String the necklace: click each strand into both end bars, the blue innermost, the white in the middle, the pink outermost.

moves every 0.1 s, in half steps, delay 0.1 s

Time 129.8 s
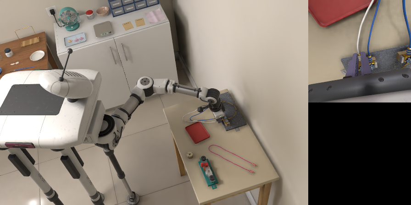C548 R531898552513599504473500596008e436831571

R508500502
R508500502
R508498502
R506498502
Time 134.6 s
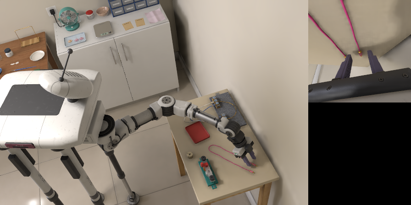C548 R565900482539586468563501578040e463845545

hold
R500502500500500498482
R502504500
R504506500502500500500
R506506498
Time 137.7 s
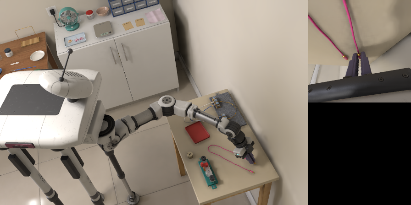C548 R565899483541586470561499579008e463844544

R452430550510482502500
R442432560512478500500e458426551
R438436566514476500500
R434442572514478500500
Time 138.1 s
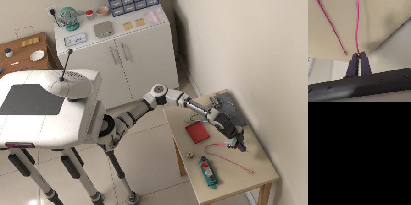C548 R554884494545588483549492587008e456832555

R434448574514478500500
R436454578512478498500e437446542
R437458580510478498500e433450540
R435462584510478500500e429458538
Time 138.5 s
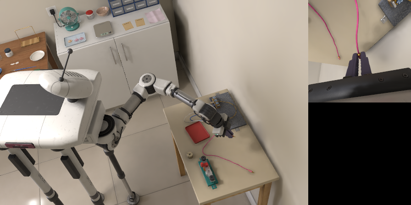C548 R540873510548588499534482592008e443820565

R437466588508478502500e429464534
R441472590506478502500e427472532
R443478592504478502500e427480530
R443482596502480502500e423486528
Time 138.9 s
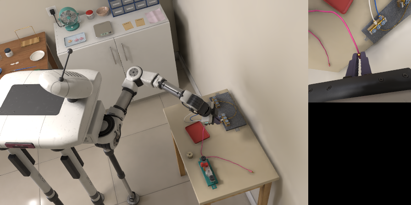C548 R527866529547587511518477596008e427812573

R445486598498480502500e421496529
R449494600496480500500e419502527
R453502602494482500500e423508522
R457510601492482500500e427518520
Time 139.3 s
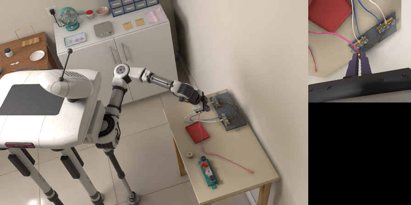C548 R515864550545588517504479598008e410811579

R461518601490482498500e433528518
R467530599490484496500e438536516
R475546595488484496500e448548516
R489562586488484494500e462556513
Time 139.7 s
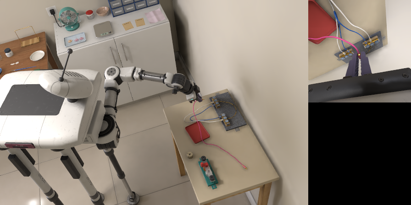C548 R507869572544588516492487599008e395816583

R502578574488484492500e480562511
R518584559490484490500e502560506
R533582545492484492500e518558503
R541570533494488494500e534550501
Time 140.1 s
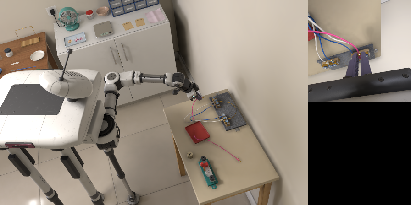C548 R509886587547587513479497598008e391829585

R545550523498492496500e538530499
R538532515500494496500
R528516507
R518504503
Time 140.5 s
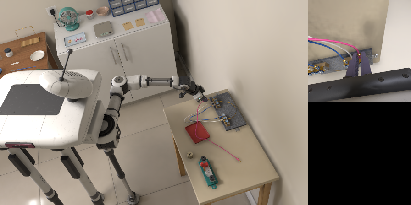C548 R518895592549586514474500596008e398837585

hold
hold
hold
R506504502
R512510502500498500500
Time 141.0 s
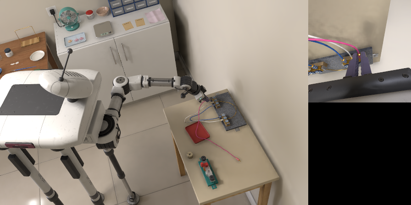C548 R519896592549586514474500596008e400838585

R514508502
R510502504
R506498504
R508498502
